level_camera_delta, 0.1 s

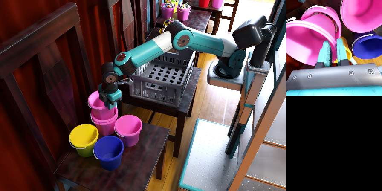R -146 777 815, -8 99 8, 71 11 -69, 15. Camera 1439, 0 66 75, 100 -1 0

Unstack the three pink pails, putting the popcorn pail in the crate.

R500500500500500500496
